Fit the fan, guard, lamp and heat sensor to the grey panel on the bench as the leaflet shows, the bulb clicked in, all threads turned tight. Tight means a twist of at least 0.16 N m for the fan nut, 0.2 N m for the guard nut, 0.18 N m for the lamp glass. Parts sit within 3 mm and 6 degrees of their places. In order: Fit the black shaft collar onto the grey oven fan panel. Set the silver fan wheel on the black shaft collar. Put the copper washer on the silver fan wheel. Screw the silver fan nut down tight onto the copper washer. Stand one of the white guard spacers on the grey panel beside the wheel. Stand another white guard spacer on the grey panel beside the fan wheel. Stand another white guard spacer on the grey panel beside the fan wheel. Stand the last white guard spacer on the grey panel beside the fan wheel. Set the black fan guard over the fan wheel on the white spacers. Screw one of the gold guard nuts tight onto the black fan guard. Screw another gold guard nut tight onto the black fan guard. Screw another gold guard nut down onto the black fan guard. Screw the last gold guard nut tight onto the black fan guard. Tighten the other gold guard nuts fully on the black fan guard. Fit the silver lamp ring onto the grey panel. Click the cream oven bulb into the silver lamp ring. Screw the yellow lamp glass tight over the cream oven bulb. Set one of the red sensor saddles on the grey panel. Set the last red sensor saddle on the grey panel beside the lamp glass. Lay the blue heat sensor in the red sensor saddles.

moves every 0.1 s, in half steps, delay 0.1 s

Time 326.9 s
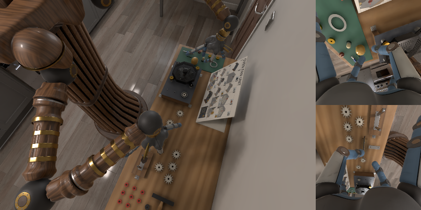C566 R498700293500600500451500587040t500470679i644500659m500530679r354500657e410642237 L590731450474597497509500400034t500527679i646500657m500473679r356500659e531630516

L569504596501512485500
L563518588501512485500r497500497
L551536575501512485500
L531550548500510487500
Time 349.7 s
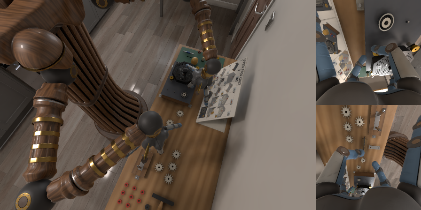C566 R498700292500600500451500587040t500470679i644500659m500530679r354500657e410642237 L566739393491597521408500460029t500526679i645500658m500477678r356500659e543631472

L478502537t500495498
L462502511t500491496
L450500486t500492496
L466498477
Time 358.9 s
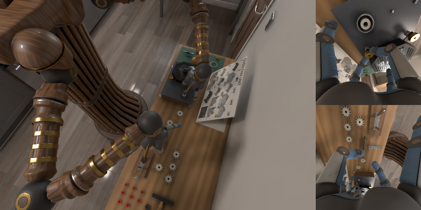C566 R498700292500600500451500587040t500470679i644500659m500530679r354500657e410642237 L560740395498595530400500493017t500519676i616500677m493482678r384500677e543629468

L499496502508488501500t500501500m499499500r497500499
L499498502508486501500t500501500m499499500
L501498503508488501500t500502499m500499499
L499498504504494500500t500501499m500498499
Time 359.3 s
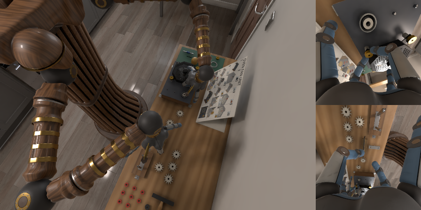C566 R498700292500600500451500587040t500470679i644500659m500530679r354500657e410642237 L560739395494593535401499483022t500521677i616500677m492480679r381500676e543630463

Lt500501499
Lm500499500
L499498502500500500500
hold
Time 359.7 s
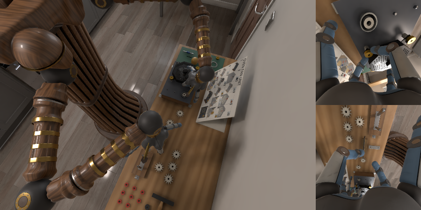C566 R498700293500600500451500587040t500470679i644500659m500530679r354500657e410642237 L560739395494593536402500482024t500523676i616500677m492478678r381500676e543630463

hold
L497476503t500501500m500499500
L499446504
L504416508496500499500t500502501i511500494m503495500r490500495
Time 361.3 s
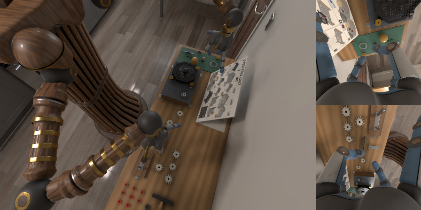C566 R498700292500600500451500587040t500470679i644500659m500530679r354500657e410642237 L598709441497599511402499481034t500526679i646500658m499473679r354500657e533616510

L574502594486500497500
L573516591487500495500
L566534586489498496500
L554562572489498496500
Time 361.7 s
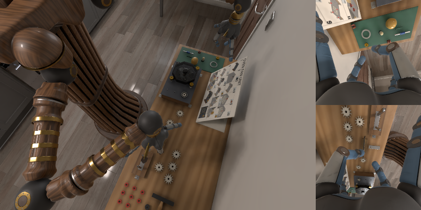C566 R498700293500600500451500587040t500470679i644500659m500530679r354500657e410642237 L612711458498600502402499481034t500526679i646500658m499473679r354500657e530621517

L540588553489500494500
L521600529489500494500
L507600511489498496500
L499586504491500497500
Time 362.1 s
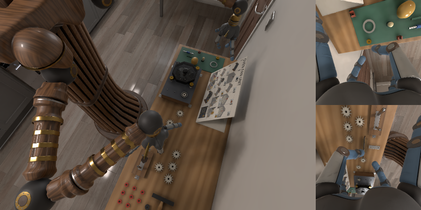C566 R498700293500600500451500587040t500470679i644500659m500530679r354500657e410642237 L620730468500600493402499480034t500526679i646500658m499473679r354500657e530634520

L496570500495500496500
L496548499
L496530499
L498512499
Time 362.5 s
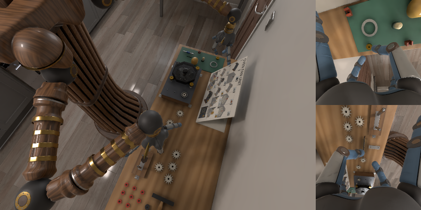C566 R498700293500600500451500587040t500470679i644500659m500530679r354500657e410642237 L621744468502599489402499480034t500526679i646500658m499473679r354500657e529645520

hold
L497500501
L497498501498500499500
hold
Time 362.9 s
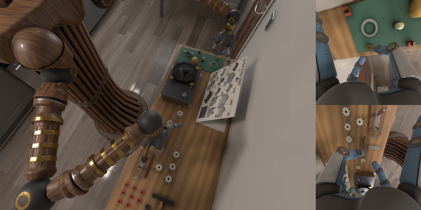C566 R498700293500600500451500587040t500470679i644500659m500530679r354500657e410642237 L621746468502599489402500480034t500526679i646500658m499473679r354500657e529646520

hold
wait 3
L496498499
hold
L497498501
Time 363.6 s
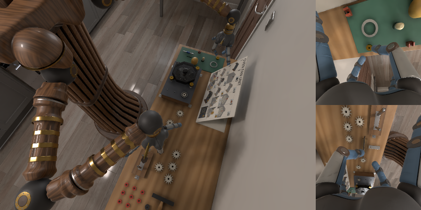C566 R498700293500600500451500587040t500470679i644500659m500530679r354500657e410642237 L620746467502599489402500480034t500526679i646500658m499473679r354500657e529646520

hold
hold
L497516501
L497534501
L497546501
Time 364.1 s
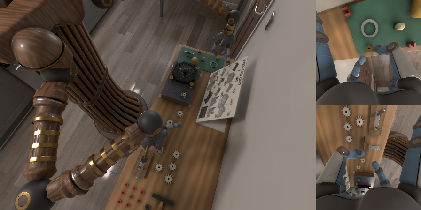C566 R498700293500600500451500587040t500470679i644500659m500530679r354500657e410642237 L620748467502599489402500480034t500526679i646500658m499473679r354500657e529647520

L497544501
L497536501
L498524499
L497510501
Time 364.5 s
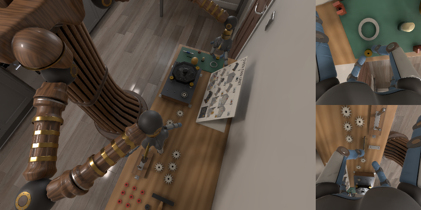C566 R498700293500600500451500587040t500470679i644500659m500530679r354500657e410642237 L621757468502599489402500480034t500526679i646500658m499473679r354500657e529652518

hold
hold
Lt500498501m500503500
Lt500496501m500506500
Lt500495500
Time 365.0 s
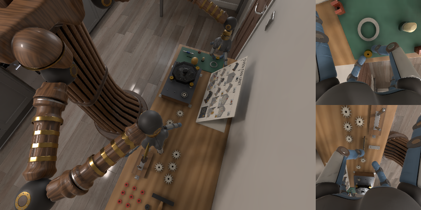C566 R498700293500600500451500587040t500470679i644500659m500530679r354500657e410642237 L620758468502599489402500480032t500526679i646500658m500474679r354500657e529653517

Lt500494500m500506500
Lt500494499m500506499
Lt500495500m500506500
Lt500498499m501504498
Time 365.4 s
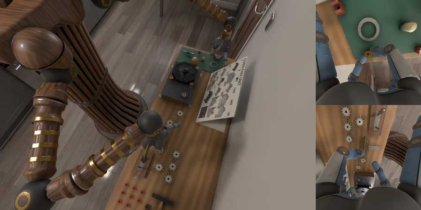C566 R498700293500600500451500587040t500470679i644500659m500530679r354500657e410642237 L620758468502599489402500480022t500520680i646500658m499479680r354500657e529653517

Lt500496497i497500502m501508495r506500505
Li494500505r507500506
Lt500493497i493500506m500509496r508500506
Li496500503r508500506
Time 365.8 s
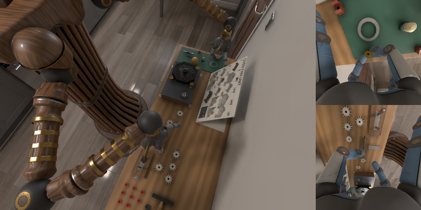C566 R498700293500600500451500587040t500470679i644500659m500530679r354500657e410642237 L620758468502599489402500480020t500520679i639500664m500481679r359500662e529653517

Lr508500506
Li499500501r508500505
L497494501r508500505
L497472501
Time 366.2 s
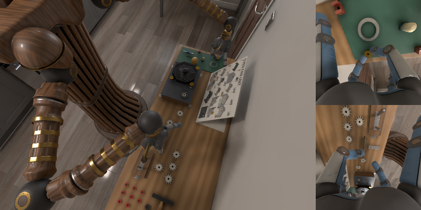C566 R498700293500600500451500587040t500470679i644500659m500530679r354500657e410642237 L620758468502599489402500480019t500519679i633500668m500480680r369500669e529653518

L497444501
L497410501
L492388499
L474380495
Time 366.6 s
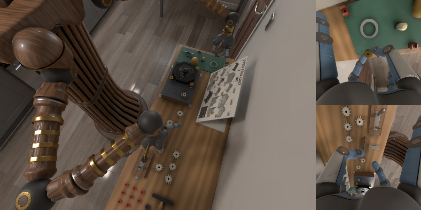C566 R498700293500600500451500587040t500470679i644500659m500530679r354500657e410642237 L620747468502599489402500480020t500519679i635500667m500480680r372500671e528646521

L454386487497500501500
L424408480
L401434474497500501500
L386460468
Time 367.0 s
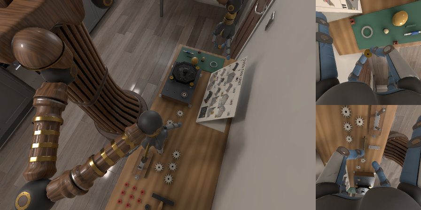C566 R498700293500600500451500587040t500470679i644500659m500530679r354500657e410642237 L611723465503599488402500480020t500519679i635500667m500480680r372500671e523631530

L380478466497500501500
L377486465
L377486465
L377486465497500503500
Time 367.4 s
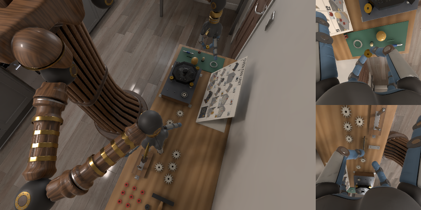C566 R498700293500600500451500587040t500470679i644500659m500530679r354500657e410642237 L585717457504599488402501479019t500519679i635500667m500480680r372500671e514623542

L377488465
L377494465
L381504464497502501500
L394530469
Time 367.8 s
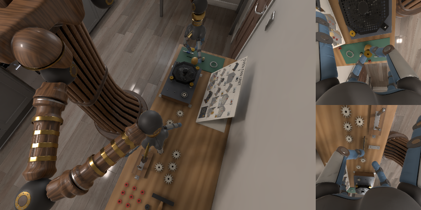C566 R498700293500600500451500587040t500470679i644500659m500530679r354500657e410642237 L559715449504599487402501479019t500519679i635500667m500480680r372500671e507618547

L413558476497500503500
L444570483
L473568492497500501500
L490552498
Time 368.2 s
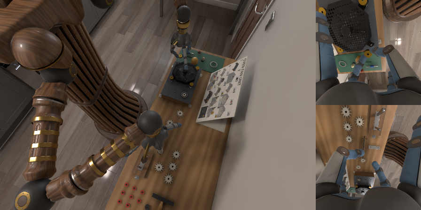C566 R498700293500600500451500587040t500470679i644500659m500530679r354500657e410642237 L540727443503599485402500479019t500519679i635500667m500480680r372500671e508626548

L495534502
L497516503
hold
Lm499509496r501500501
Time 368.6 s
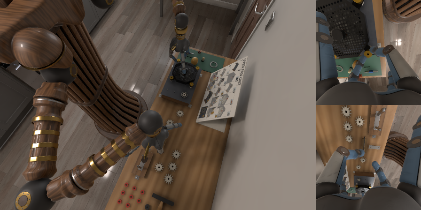C566 R498700293500600500451500587040t500470679i644500659m500530679r354500657e410642237 L540734443503599485402500480019t500519679i635500667m500480680r372500671e508629548

hold
hold
L500502500
L498506499
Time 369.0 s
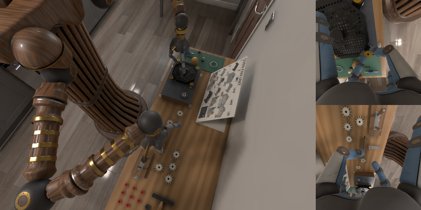C566 R498700293500600500451500587040t500470679i644500659m500530679r354500657e410642237 L540734443503599485402500480019t500519679i635500667m499480680r373500672e508630548

L497510501
L497510501
L499510502
L499510502
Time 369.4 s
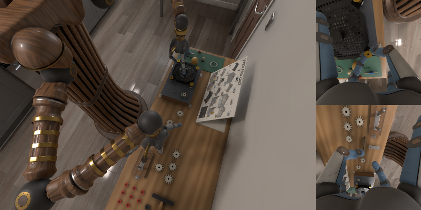C566 R498700293500600500451500587040t500470679i644500659m500530679r354500657e410642237 L540736443503599485402500480019t500519679i635500667m499480680r373500672e508631548

L497510501
L497508501
L499502502
L499498502
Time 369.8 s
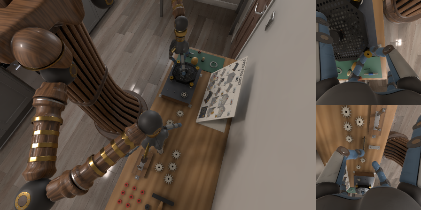C566 R498700293500600500451500587040t500470679i644500659m500530679r354500657e410642237 L540738443503599485402500480019t500519680i635500667m499481680r373500672e509632548

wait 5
Lt500496498m501506497
L499500502t500499499m500502499
Lt500501500m500499500
Lt500501500m500498500
Lt500501500m500497500
Lt500502500m500497500
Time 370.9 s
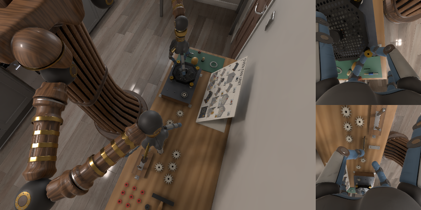C566 R498700293500600500451500587040t500470679i644500659m500530679r354500657e410642237 L540738443503599485402500480024t500522680i635500667m499479680r373500672e509632548

Lt500505499i502500498m500495500r496500497
Lt500504499i506500495r488500492
Lt500502499i508500493m501498499r485500490
Li508500493r487500491
L502500501498498499500t500499500i506500495r492500493
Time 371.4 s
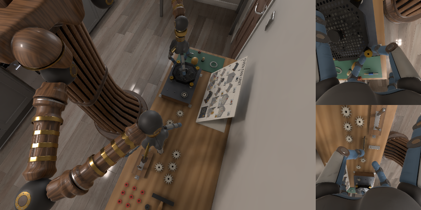C566 R498700293500600500451500587040t500470679i644500659m500530679r354500657e410642237 L540738443503599485402500480032t500526679i640500663m499475679r363500665e509632548

L517500500494492498500r496500496
L529500502491486497500r497500497
L519500507489484496500t500498499
L507502515487482495500t500493497r495500496
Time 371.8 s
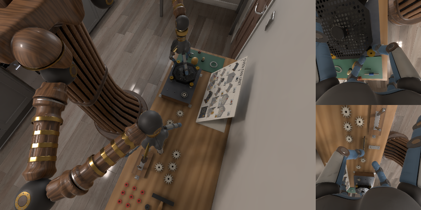C566 R498700293500600500451500587040t500470679i644500659m500530679r354500657e410642237 L543738443505598480404500473038t500532682i646500658m500475679r359500662e505635551

L500502523487482495500t500489496r495500496
L499502532489484494500t500487495
L499502536493490495500t500486494
L491502529t500484493
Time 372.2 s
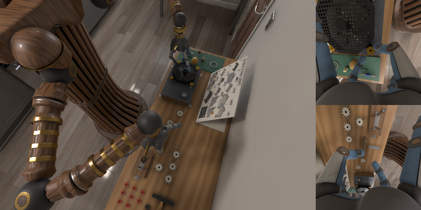C566 R498700292500600500451500587040t500470679i644500659m500530679r354500657e410642237 L542738447511596473408499462038t500533682i646500658m500475679r355500659e495638558

L459500502501498498500t500484493
L434498477
L452498474t500502501
L488498481t500507503
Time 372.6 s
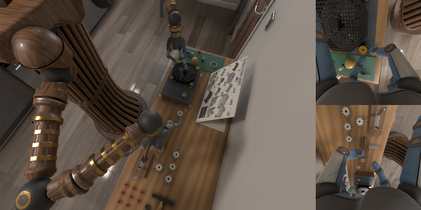C566 R498700293500600500451500587040t500470679i644500659m500530679r354500657e411642237 L534738446512595473408500461022t500516675i646500658m500475679r355500659e494639559

L509500482t500508504
L515500478m503501500
L514500473m505500501
L518500475m510500501
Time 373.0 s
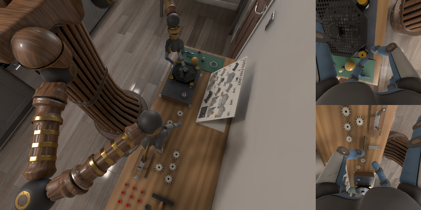C566 R498700293500600500451500587040t500470679i644500659m500530679r354500657e411642237 L535738443512596473408500460029t500524678i646500658m492475678r355500659e497640557

L537502492m513502501
L549500512m512505499e503502497
L533498521m503503499e494500504
L508498520m501500500
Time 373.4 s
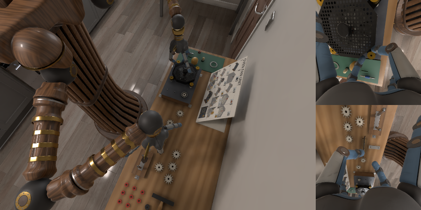C566 R498700292500600500451500587040t500470679i644500659m500530679r354500657e410642237 L543738442511596473408500461034t500530681i646500658m501476679r355500659e500640555

L498502529t500493497
L495502537t500491496m498499500
L498500540t500488495
L491500531t500485494
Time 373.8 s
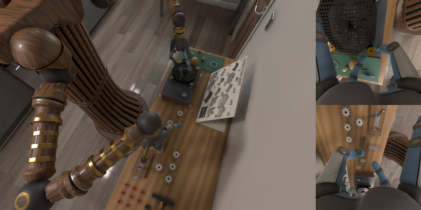C566 R498700292500600500451500587040t500470679i644500659m500530679r354500657e410642237 L542738447511596473408500461038t500533682i646500658m501476679r355500659e495639559

L459500502t500485494
L434500477t500491496
L452498474t500502501
L486498480t500506503
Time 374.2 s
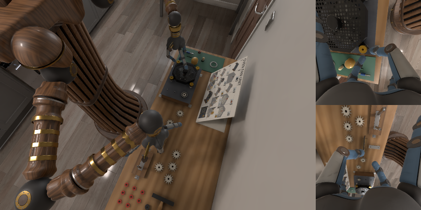C566 R498700293500600500451500587040t500470679i644500659m500530679r354500657e411642237 L534738446512595473408500461023t500518675i646500658m500475679r355500659e493640560

L510500480
L517500477t500504502
L514500473m505500500
L515500476m507501500
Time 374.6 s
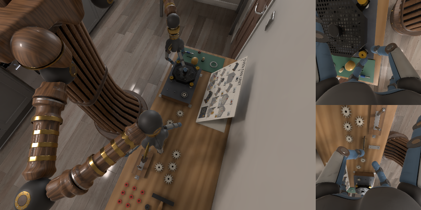C566 R498700293500600500451500587040t500470679i644500659m500530679r354500657e411642237 L535738443512596474408501460029t500524679i646500658m491475678r355500659e497640557

L535500492m509503500
L551500513m509506499
L533498521m506503499
L507498522t500497499m502501500
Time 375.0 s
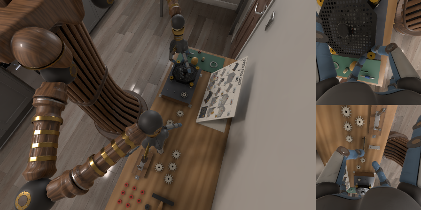C566 R498700292500600500451500587040t500470679i644500659m500530679r354500657e410642237 L543738442511596473408500461035t500530681i646500658m500476679r355500659e500639555

L498502529t500493497m499499500
L496502535t500491496
L498502527t500488495
L503500516t500486494
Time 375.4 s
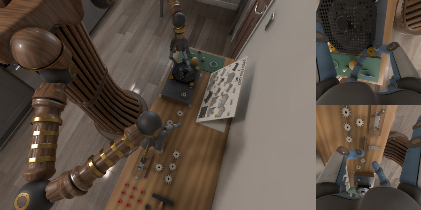C566 R498700292500600500451500587040t500470679i644500659m500530679r354500657e410642237 L542738446511595472408499461039t500534682i646500658m500475679r355500659e497639557

Lt500485494
Lt500484493
Lt500483493
L506498507t500483492
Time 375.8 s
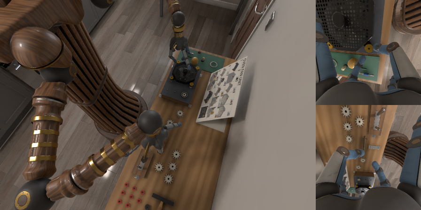C566 R498700293500600500451500587040t500470679i644500659m500530679r354500657e411642237 L542738447511596473408499461036t500531681i646500658m500475679r355500659e496638558

L507498515t500482492
L497498518t500483492e482504515
L462498499t500485493
L433498475t500495497
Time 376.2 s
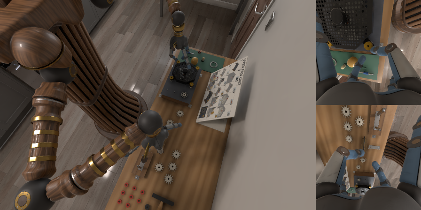C566 R498700293500600500451500587040t500470679i644500659m500530679r354500657e411642237 L541738450512596473408500461020t500514674i646500658m500475679r355500659e493639560

L452498474t500508504
L486498480t500512506
L509500482t500511506
L515500476m503502500
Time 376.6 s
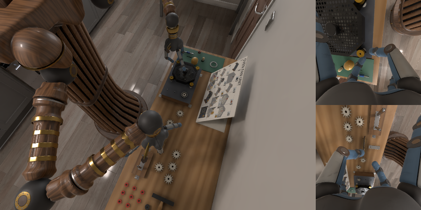C566 R498700293500600500451500587040t500470679i644500659m500530679r354500657e410642237 L534738445512596473408501460028t500521677i646500658m496474679r355500659e495641558

L514500473
L517500477t500501500m511501501
L537500492m514502500
L552500511m513505499
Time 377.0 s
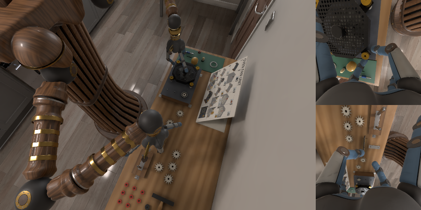C566 R498700293500600500451500587040t500470679i644500659m500530679r354500657e411642237 L537738442512596474408500460033t500524679i646500658m491472680r355500659e499641556

L534498519m504503499
L508498520m501500500
L498500529t500493497
L496502539t500491497m499499500
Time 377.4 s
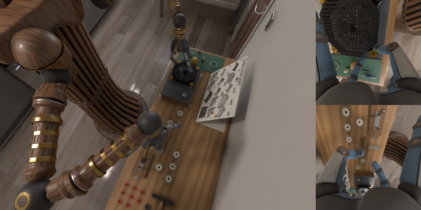C566 R498700292500600500451500587040t500470679i644500659m500530679r354500657e410642237 L543738443511596473408500461035t500531681i646500658m502477679r355500659e499639555

L498502540t500488495m498499500
L493500531t500486495
L459500502t500486494e486510510
L434500477t500491496
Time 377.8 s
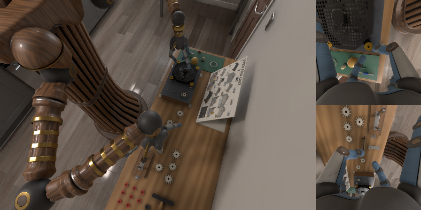C566 R498700293500600500451500587040t500470679i644500659m500530679r354500657e410642237 L542738449512595473408500461031t500526679i646500658m500476679r355500659e494638559

L452498474t500501501
L486498480t500505502
L510500480t500506503
L517500477
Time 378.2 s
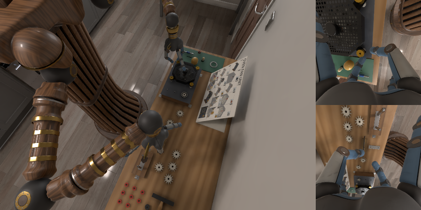C566 R498700293500600500451500587040t500470679i644500659m500530679r354500657e411642237 L534738445512596473408501460027t500522678i646500658m496475679r355500659e495641558

L514500473m505500501
L515500476t500501500m507500501
L535502492m509502500
L549500512m509505499
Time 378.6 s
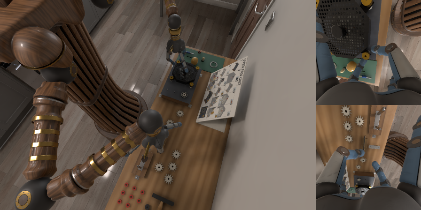C566 R498700293500600500451500587040t500470679i644500659m500530679r354500657e411642237 L538738441512596473408500460034t500524679i646500658m494471680r355500659e500641555

L533498521m506503499
L509498522m502501499
L498500529t500493498m499500500
L494502538t500491497
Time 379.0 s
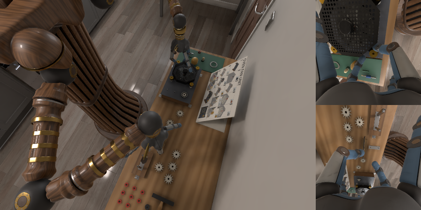C566 R498700292500600500451500587040t500470679i644500659m500530679r354500657e410642237 L543738443511595473408500461037t500532681i646500658m502476679r355500659e499640555

L496502539t500488495
L491500531t500485494
L459500502t500486494
L434500477t500492496e494518504
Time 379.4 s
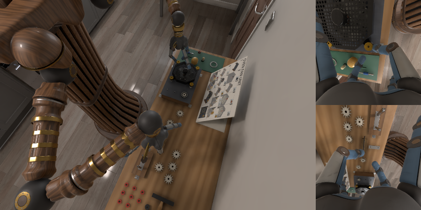C566 R498700293500600500451500587040t500470679i644500659m500530679r354500657e411642237 L541738450512595473408500461028t500522678i646500658m500475679r355500659e493639560

L453498472t500502501
L489498479t500506503
L510498480
L514500480m503501499
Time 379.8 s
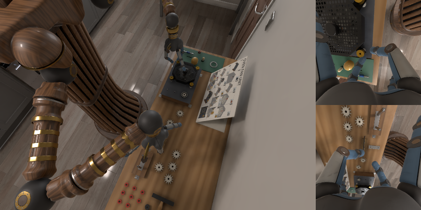C566 R498700293500600500451500587040t500470679i644500659m500530679r354500657e410642237 L533738445512596473408501460027t500521677i646500658m497475679r355500659e494641559

L510500485m505500500
Lt500501500m510500500
Lm512501500
Lm513502500
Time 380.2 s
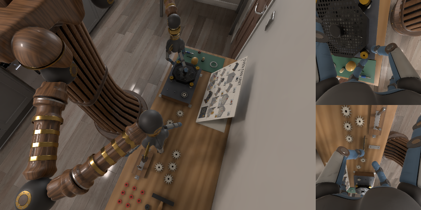C566 R498700293500600500451500587040t500470679i644500659m500530679r354500657e411642237 L536738443512596474408500460031t500524679i646500658m491474679r355500659e497641557

Lm513504500
L496500492m511506499
L499500485m512508497
L508500479m510511496
